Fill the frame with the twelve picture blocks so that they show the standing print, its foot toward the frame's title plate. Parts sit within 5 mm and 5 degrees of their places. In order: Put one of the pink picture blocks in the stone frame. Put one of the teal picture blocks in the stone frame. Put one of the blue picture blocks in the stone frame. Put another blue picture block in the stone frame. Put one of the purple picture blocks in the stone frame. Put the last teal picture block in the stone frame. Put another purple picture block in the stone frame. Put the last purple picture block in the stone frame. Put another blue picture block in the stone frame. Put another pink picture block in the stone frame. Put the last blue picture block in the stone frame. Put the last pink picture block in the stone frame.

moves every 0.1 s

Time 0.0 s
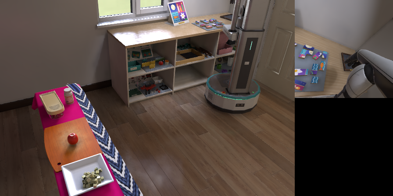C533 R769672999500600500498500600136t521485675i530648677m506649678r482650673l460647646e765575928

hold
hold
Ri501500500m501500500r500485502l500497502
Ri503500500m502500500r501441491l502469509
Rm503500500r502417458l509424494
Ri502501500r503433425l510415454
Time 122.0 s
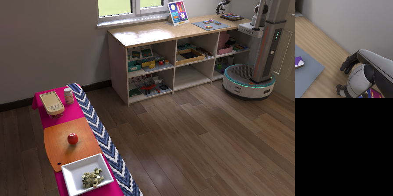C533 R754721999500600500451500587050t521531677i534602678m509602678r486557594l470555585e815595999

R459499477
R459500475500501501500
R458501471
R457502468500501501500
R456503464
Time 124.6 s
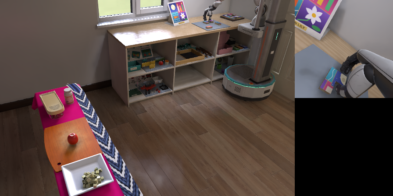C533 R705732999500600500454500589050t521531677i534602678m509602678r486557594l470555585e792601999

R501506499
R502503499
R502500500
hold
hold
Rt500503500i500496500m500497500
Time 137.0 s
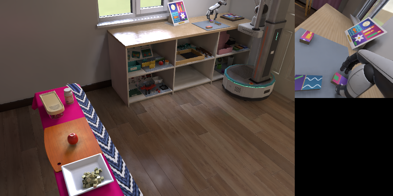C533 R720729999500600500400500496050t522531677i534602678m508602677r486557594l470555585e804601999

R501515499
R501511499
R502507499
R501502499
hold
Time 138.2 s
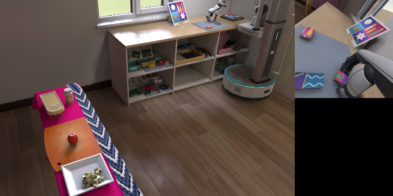C533 R720734999500600500400500496038t522537677i534596678m508597678r486557594l470555585e802603999

Rt499500500i500499500m501495500
Rt500503499i500498499m500499499
Rt500508498i499496499m499498499r500500498l500500498
Rt501512497i499495499m499497498r500500496l501500496
Rt501512497m500495498r500500496
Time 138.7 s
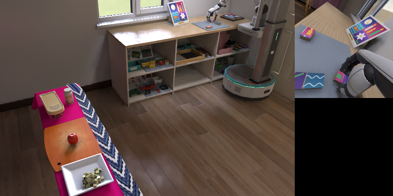C533 R720734999500600500400500496035t521538677i534594678m509595678r486557592l470555583e802603999

R501498500i499494498r500500496l501501496
R501492500r500500496l501501496
R501486499r500500496
R501480499r500501496l500501497
R502478500500501500500r499501496l500501497
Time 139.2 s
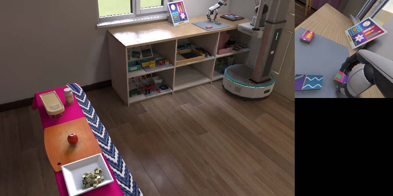C533 R720727999499600500400499496035t521538676i534594678m509595678r486558585l470557576e804601999

R510481506500506500500
R520485512500513500500r499501496l500501497
R530484519500521500500
R538480524500528500500
R544478527500531500500r500502499l500501499
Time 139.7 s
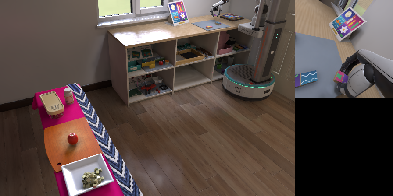C533 R733719999499600500404499527035t521538676i534594678m509595678r486558581l469558573e813595999

R545479528500533499500
R541482526501530499500
R535486522501525499500r500502499
R532489519501523498500
R529492517501520498500
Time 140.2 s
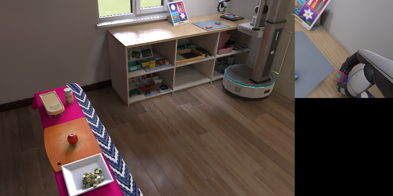C533 R755710999498600499434499575035t521538676i534594678m509595678r486561579l469559572e822590999

R526493516501518498500
R526494517501518498500
R526496516501518499500
R526497516500518499500
R526498516500519498500
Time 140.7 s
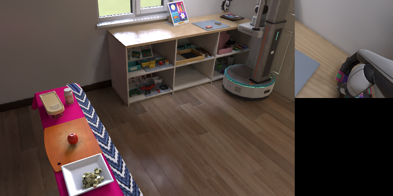C533 R768708999498600499461500592035t521538676i534594678m509595678r486561579l469559572e824589999

R527499517501520498500
R528500518501520499500
R532502521501523499500
R537505524500527498500
R541508526500529498500
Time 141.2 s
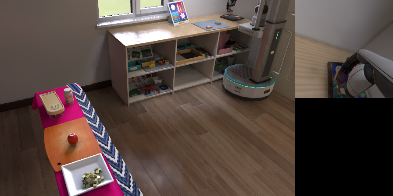C533 R787710999498600499509501600035t521538676i534594678m509595678r486561579l469559572e824590999

R545511529501533498500
R550516532501536498500
R550519532501536498500
R548520530500534497500
R542519527500531497500
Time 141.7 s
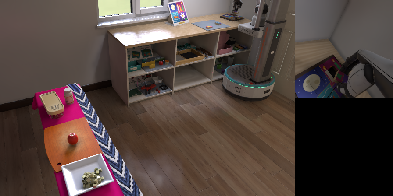C533 R811718999498600499563502577035t521538676i534594678m509595678r486561579l469559572e821598999

R535517522501526498500
R527513516501520498500
R519509511501514498500
R509504505
hold
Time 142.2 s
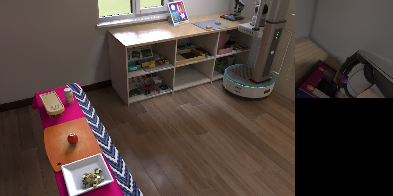C533 R824724999500600500585500552035t521538676i534594678m509595678r486561579l469559572e820606999

R500499499500500499500
hold
Rt502510498
hold
hold
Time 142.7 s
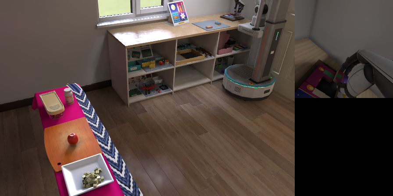C533 R824725999500600500585500552035t522538677i534594678m509595678r486561579l469559572e820606999

R499499499
hold
hold
hold
R501500499498500499500
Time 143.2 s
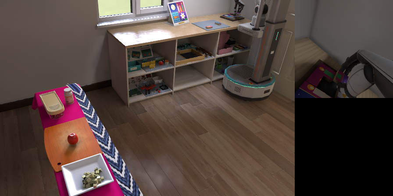C533 R824725999501600499585500552035t522538677i534594678m509595678r486561579l469559572e820606999

R501502499495499497500
R500503500495499497500
R499503500497500498500
R500503500498500499500
R500503500
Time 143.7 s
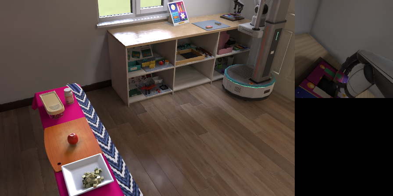C533 R824727999504600492585500553035t522538677i534594678m509595678r486561579l469559572e818610999

R500501501
R499500501501500500500
R500500500502500501500
R501500498504500502500
R502500497505500503500
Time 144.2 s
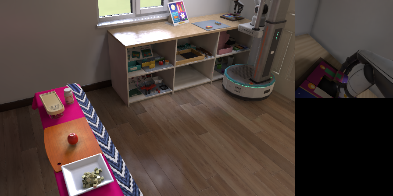C533 R823727999502600497585500553035t522538677i534594678m509594678r486561579l469559572e818609999

R501501497505500503500
R500503497
R499503498t501511498i500495499
R499505499
R501506499
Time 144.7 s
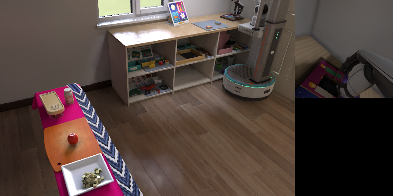C533 R823730999501600500585500553035t522538677i534594678m509595678r486561579l469559572e819608999

R502505500
R502502500
R501500500
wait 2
Rt500505499i500497499m500498499
R501499499501500501500t500501500i500499500m500499500
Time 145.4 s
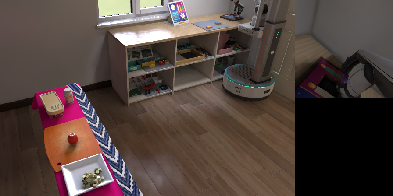C533 R824731999500600500585500553036t522538677i534594678m509595678r486561579l469559572e819609999

Rt500499500i500501500m500501500
R500499499500500500500t500499500i500502500m500502500
R500500499499500499500t500498500i500503500m500503500
Rt500498500i500503500m500503500
R500498499t500494500i500506500m500505500r500497504l501498504
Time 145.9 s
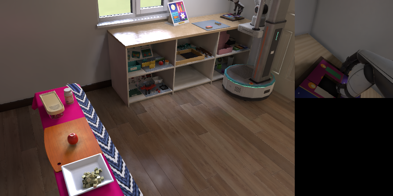C533 R824731999501600500585500553042t522535677i534598678m509598678r486561580l469559572e819609999

R500495500t500495500r500496505l500498504
R500489500i499503500r500497509l501497508
R499484498t499499500m500501500r500499507
R493487491r500499505l501500504
R485493482r500500503l500500502
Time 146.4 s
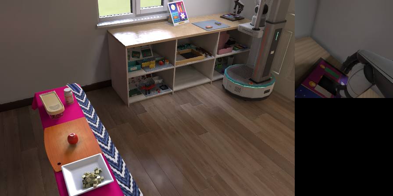C533 R821726999500600500585500553051t521530677i533602678m509602678r486557590l470556581e819606999

R475495473r500500503l500500503
R467493466r500500503
R463493461l501500502
R460493458499501500500
R459494457
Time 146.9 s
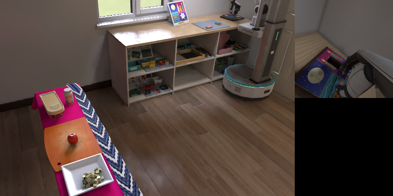C533 R802723999501600501585499552051t521530677i533602678m509602678r486557594l470556584e814600999

R459495456
R460496457
R459497458499501501500
R460498458
R460499457
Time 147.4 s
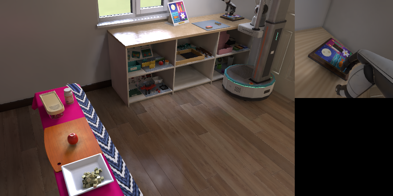C533 R779721999501600502586498551051t521530677i533602678m509602678r486557594l470556584e807597999

R460500457
R459501457498500501500
R459503457498501501500
R459503458
R458504457
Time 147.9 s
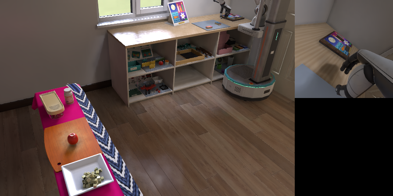C533 R758722999501600501586498550051t521530677i533602678m509602678r486557594l470556584e799598999

R460505458
R463505461
R469504467
R476503475
R483502482499501501500
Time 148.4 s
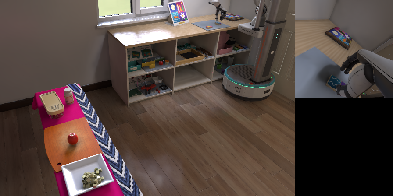C533 R738725999501600501586498550051t521530677i533602678m509602678r486557594l470556584e789601999

R491501490
hold
hold
hold
hold
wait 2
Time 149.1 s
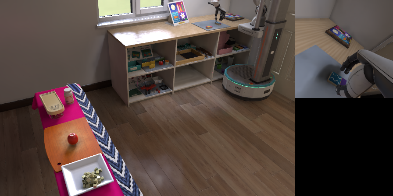C533 R736725999500600500587499550051t521530677i533602678m509602678r486557594l470556584e787602999

R502500500
hold
hold
hold
R501505500
R501512500
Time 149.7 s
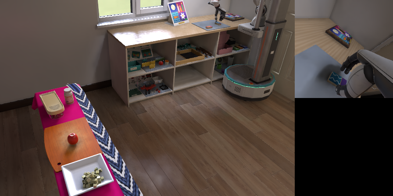C533 R736726999500600500587500550051t521530677i533602678m509602678r486557594l470556584e787602999

R502516499
R501514499
R501511499500500501500
R501507500
hold
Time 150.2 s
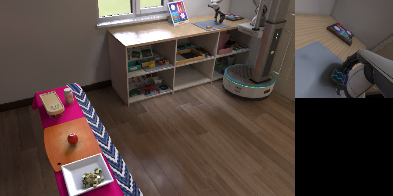C533 R736733999500600500587500550051t521530677i533602678m509602678r486557594l470556584e784605999

R501500500
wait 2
Rt500504500i500497500m500497500
Rt500506500i500495500m500495500
Rt500506500i500495500m500495500
Rt500506500i500495500m500495500
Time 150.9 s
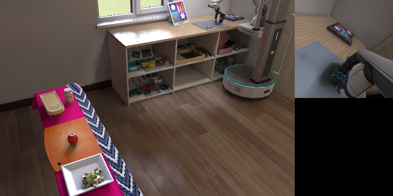C533 R736734999500600500587500550041t521536677i533598678m509597678r486557594l470556584e784605999

Rt500505500i500495500m500495500
Rt500500499i500495500m500495500
Rt500503499i500499500m500499500
Rt501509498i500499499m500499499r500501498l500500498
Rt501513497i500498499m500498498r500500496l501500496
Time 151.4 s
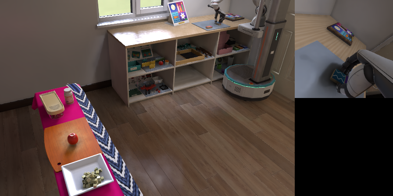C533 R736734999500600500587500550037t521536677i534594678m509594678r486557594l470556584e784605999

Ri499496499m500496498r500500496
R502498500t500510498i499494499m499494498r500500496l501501496
R501492500t500509498r500500496l501501496
R501486500r500500496
R501481499r499501496l500501497
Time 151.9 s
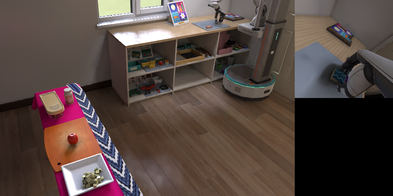C533 R736731999500600500587500550035t521539676i533595678m509595678r487557586l471557577e785604999

R503478500500499500500t501510498r499501496l500501497
R509480506500495500500
R518483514500489500500r500501497l500501497
R529480522500483500500
R536476527500479500500
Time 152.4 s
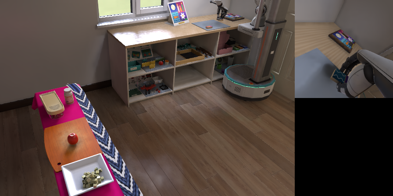C533 R742722999500600500580500560035t521539676i533595678m509595678r486558581l470558573e797596999

R542474532500475500500r499502499l500501499
R545475534501473500500
R549479536501471500500
R549485536502471499500r500502499
R547492535502473500500
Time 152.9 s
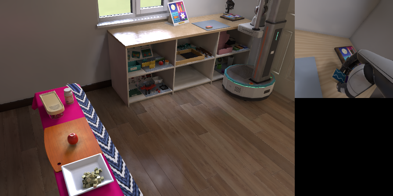C533 R769709999500600499535501594035t521539676i533595678m508595678r485560580l469560572e825587999

R543497532502475500500
R538502528502478500500
R533506524502481500500
R529508522502483500500
R523506517502487500500
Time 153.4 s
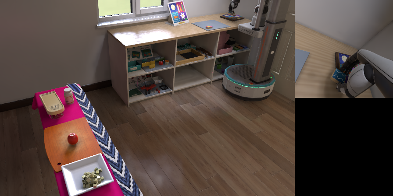C533 R788711999500600499493501600035t521539676i533595678m508595678r486561579l469560572e831587999

R518505513502491500500
R515504511501492500500
R514504510501493500500
R513504509501495500500
R512504508501495500500
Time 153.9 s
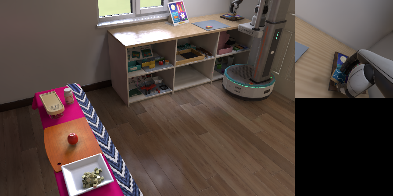C533 R796715999500600500478500598035t521539676i533595678m508595678r486561579l469560572e831587999

R511504508501495500500
R511505507501495500500
R510505507500494500500
R511506507500494500500
R511506507500494500500
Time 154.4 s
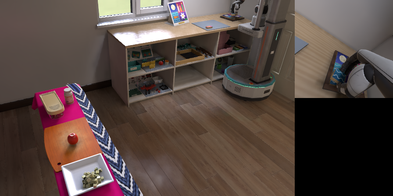C533 R801718999500600500467500595035t521539676i533595678m508595678r486561579l469560572e831588999

R512506508501493500500
R515509511501491500500
R517510513500490500500
R517510513500490500500
R516510511501491500500
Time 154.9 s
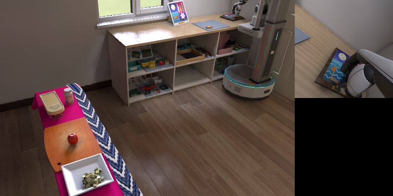C533 R809723999500600500452500588035t521539676i533595678m508595678r486561579l469560572e833591999

R510506507501494500500
R504501502
hold
hold
hold
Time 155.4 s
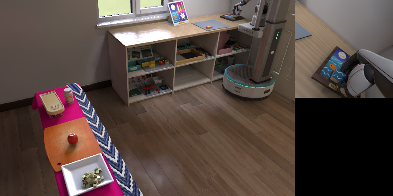C533 R812725999500600501447499585035t521539676i533595678m508595678r486561579l469560572e834592999

hold
hold
R499500498t500509498m500495498
hold
hold
hold
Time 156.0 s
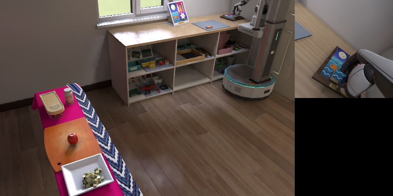C533 R812725999500600501447499585035t521539676i533595678m509595678r486561579l469560572e834592999

R501500499498500504500
R501501499496500507500
R502502500496500506500
R502502500498500504500
R501502500499500502500
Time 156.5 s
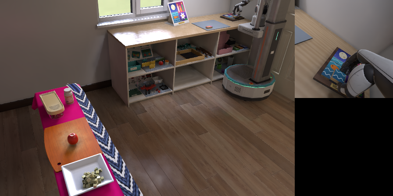C533 R812726999491600496447499585035t521539676i533595678m509595678r486561579l469560572e835593999

R501503500
R502502500
R502500500
R501500499502500498500
R499501498503500496500
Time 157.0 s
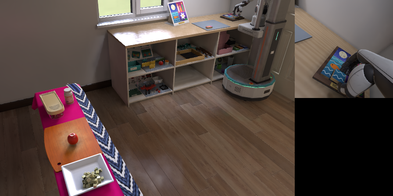C533 R812727999493600497447499585035t521539676i533595678m509595678r486561579l469560572e835593999

R497502498503500496500
R497502499502500496500
R498502499
R499501501501500499500
hold
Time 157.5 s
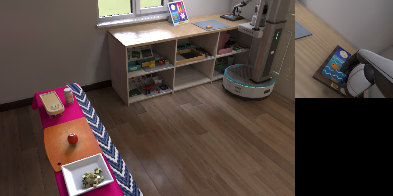C533 R812729999498600500447499585035t521539676i533595678m509595678r486561579l469560572e834593999

hold
hold
R500499499500500501500t500505499i500497499m500498499
Rt500501500i500499500m500499500
Rt500499500i500501500m500501500
Rt500499500i500502500m500502500
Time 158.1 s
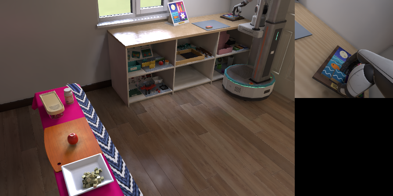C533 R811729999497600500447499585038t521537677i533596678m509596678r486561579l469560572e834593999

R500499499500500499500t500498500i500503500m500503500
Rt500498500i500503500m500503500
Rt500495500i500505500m500504500r500497504l501498504
R500497500i500504500m500504500r500496505l500498504
R500494500r500498508l501497508
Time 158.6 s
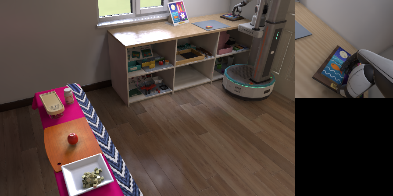C533 R811728999498600500447499585048t521532677i534602678m509602678r486558584l469557576e834593999

R499491498t501498500r500499505l500499505
R492490491r500500503l500500504
R483489484r500500503l501500502
R472486475500501500500r500500503l501500502
R464482468r500500503l501500502
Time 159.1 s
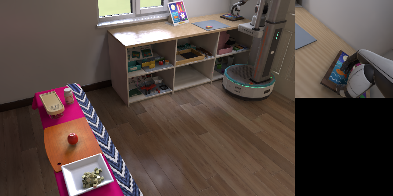C533 R802721999498600500448499586050t521531677i533602678m509602678r486558591l469556582e832590999

R461481464500501500500r500500503l500500502
R460482464500501500500
R464485468r500500502l501499501
R470488474l501499501
R473490476499500500500
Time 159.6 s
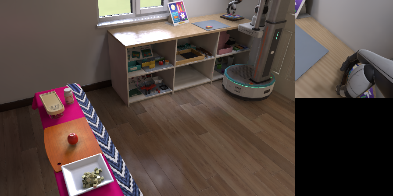C533 R782713999499600501449499586050t521531677i534602678m509602678r486557594l470555584e832587999

R474490477
R474491477499501501500
R474492478
R474494477
R474495477
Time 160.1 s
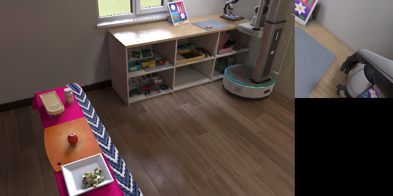C533 R768710999499600501450499587050t521531677i534602678m509602678r486557594l470555585e835587999

R473496476499501501500
R470498473
R468499471
R464500468499501500500
R458502462
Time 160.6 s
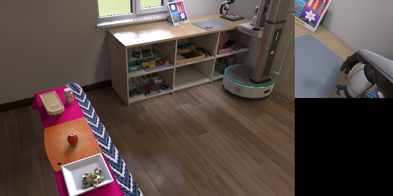C533 R752708999499600501452499588050t521531677i534602678m509602678r486557594l470555585e836587999

R455506459499501500500
R453510457
R453512458499501501500
R454514459499501501500
R456517460499501500500
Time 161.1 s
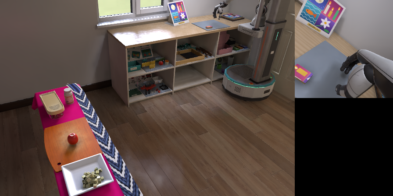C533 R723714999500600501455499589050t522531677i534602678m509602678r486557594l470555585e823587999

R455519459
R458518462
R464516467498501501500
R470514472
R477511479
